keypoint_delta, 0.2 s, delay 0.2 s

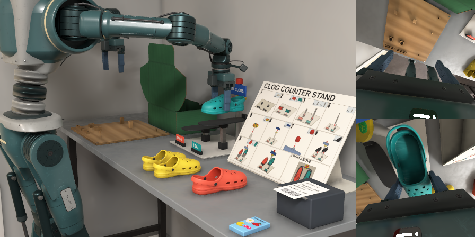R 149 324 1741, 0 100 1, 46 1 -89, 67. L -265 216 2011, 1 100 1, 61 0 -79, 110. Base. Camera 1294, 0 21 98, 100 1 0

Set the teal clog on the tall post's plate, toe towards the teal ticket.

R498513505502502492496500499 L500500500 B500500500
